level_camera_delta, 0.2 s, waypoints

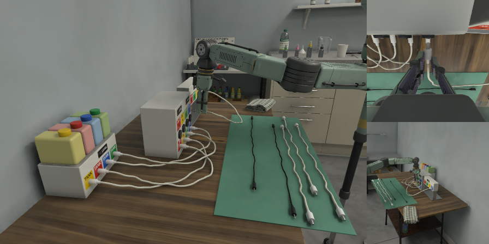R 67 344 1001, -10 99 3, 24 0 97, 14. Base. Camera 1229, -1 37 93, 100 4 0

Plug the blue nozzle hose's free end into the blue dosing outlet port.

R494499502500500499486 B500500500
